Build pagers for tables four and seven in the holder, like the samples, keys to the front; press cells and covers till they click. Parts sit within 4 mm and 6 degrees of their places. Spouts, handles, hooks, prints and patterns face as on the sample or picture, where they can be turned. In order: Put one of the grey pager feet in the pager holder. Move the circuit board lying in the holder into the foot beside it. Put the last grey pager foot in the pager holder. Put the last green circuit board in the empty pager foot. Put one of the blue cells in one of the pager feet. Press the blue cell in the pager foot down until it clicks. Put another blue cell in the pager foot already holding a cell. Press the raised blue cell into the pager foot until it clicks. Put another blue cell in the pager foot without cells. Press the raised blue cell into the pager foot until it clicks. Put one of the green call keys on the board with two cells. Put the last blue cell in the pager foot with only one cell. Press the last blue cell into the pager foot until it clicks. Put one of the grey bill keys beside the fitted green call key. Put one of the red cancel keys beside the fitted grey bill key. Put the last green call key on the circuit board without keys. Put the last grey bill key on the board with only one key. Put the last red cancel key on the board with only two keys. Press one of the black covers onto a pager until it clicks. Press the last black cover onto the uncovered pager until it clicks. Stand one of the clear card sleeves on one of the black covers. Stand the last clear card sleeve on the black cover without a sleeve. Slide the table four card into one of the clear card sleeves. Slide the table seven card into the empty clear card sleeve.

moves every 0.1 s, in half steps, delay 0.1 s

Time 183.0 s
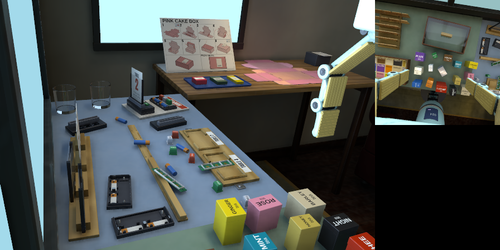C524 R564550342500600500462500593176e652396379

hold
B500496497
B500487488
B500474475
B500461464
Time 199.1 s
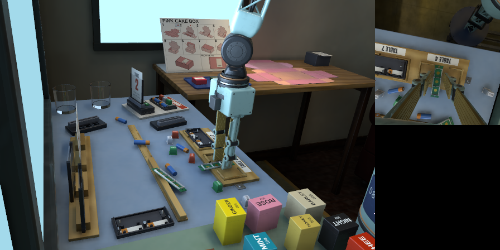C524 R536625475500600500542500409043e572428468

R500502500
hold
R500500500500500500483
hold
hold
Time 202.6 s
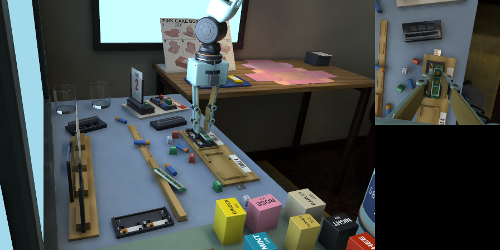C524 R521620522500600500593500537027e575433497

R500506500
R500506500
R500504500
hold
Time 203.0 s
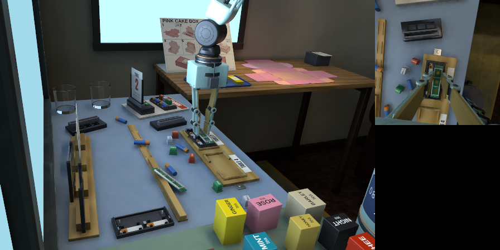C524 R521622522500600500593500537027e574434497

hold
R500500500500500500507
hold
hold
hold
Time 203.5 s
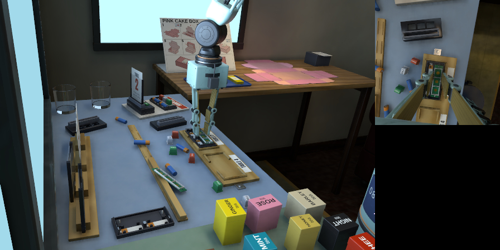C524 R521622522500600500593500537034e574434497

R500498500
R500494500
R496486493500496500540
R492480479500492500540
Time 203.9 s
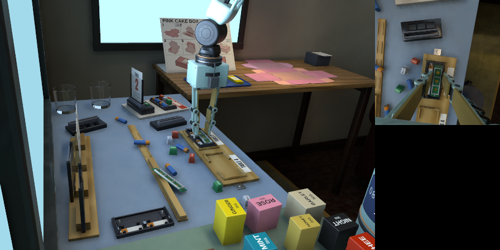C524 R521621522500600500593500538037e574434497

R483484452500482500534
R473492418499468498500
R464498394501458497500
R459500383500454500500
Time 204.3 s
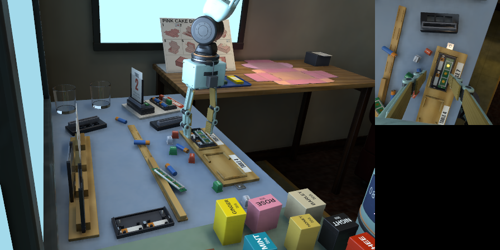C524 R517618508500600500584500554077e574432490

R459500378498452501500
R458500376498452501500
R458500376497452499500
R460500375496450500500
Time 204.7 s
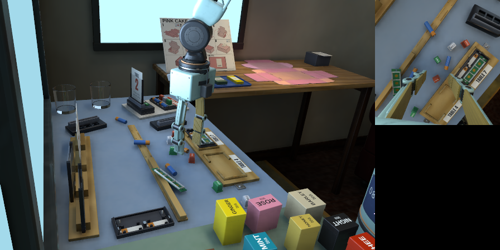C524 R508618481501600502559498580077e568432471

R458502376496450500500
R458500376497452502500
R457502375497452502500
R457502375496452500500
